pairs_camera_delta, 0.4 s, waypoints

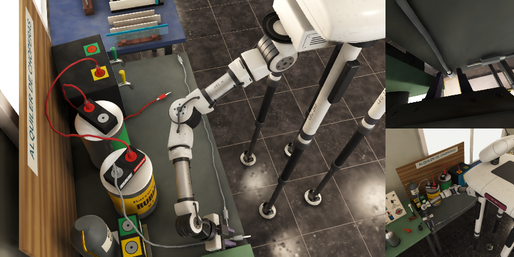R 132 376 1275, 65 37 67, -6 -85 52, 33. Base. Camera 1305, 0 -52 -85

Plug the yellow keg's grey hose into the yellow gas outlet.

position x=+22 y=+3 z=+8 rotation rx=+0.0 ry=+0.2 rz=+0.0 | base forward=+0 left=+0 turn_left=+0.0
